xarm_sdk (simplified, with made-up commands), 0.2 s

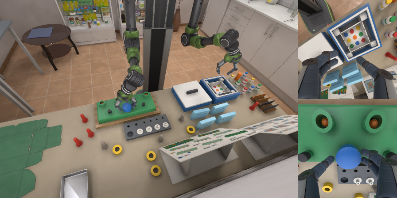R 552 -273 88, 0 0 -100, -29 96 0, 65, tips 0 -41 145, 12 41 147, -12 41 146. L 397 390 217, 0 0 -100, 37 93 0, 44, tips 0 31 145, 12 -30 147, -12 -30 147. Base. Camera 1077 -208 814, -62 9 -78, 9 99 4
right.set_servo_cartesian([551.6, -273.4, 87.7, -179.9, -0.1, -163.1])
right.set_gripper_position(440)
right.move_thumb(0.0, -41.3, 145.1)
right.move_index(11.5, 41.0, 146.8)
right.move_middle(-11.5, 40.9, 146.4)
left.set_servo_cartesian([396.6, 390.1, 217.4, -180.0, -0.1, 158.1])
left.set_gripper_position(298)
left.move_thumb(0.0, 31.2, 145.1)
left.move_index(11.5, -30.2, 146.6)
left.move_middle(-11.5, -30.2, 146.6)
base.move(0.0, 0.0, 0.0)

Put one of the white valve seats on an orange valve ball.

right.set_servo_cartesian([553.9, -272.6, 110.0, -180.0, -0.1, -159.1])
right.set_gripper_position(406)
right.move_thumb(0.0, -37.3, 145.1)
right.move_index(11.5, 37.0, 146.8)
right.move_middle(-11.5, 36.9, 146.4)
left.set_gripper_position(300)
left.move_thumb(0.0, 31.5, 145.2)
left.move_index(11.5, -30.5, 146.6)
left.move_middle(-11.5, -30.5, 146.6)
base.move(-0.1, 0.1, 0.0)
